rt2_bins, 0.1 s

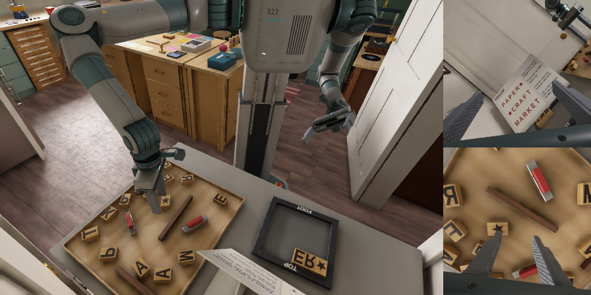R 534 -405 921, 1 1 -100, 100 -6 0, 56. L 360 127 1059, 83 -54 15, -32 -67 -67, 128. Base. Camera 968 -223 1530, -75 1 -66, 0 100 2

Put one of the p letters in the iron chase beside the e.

0 121 108 124 128 129 133 144 128 128 128 128 128 128 0 128 128 128
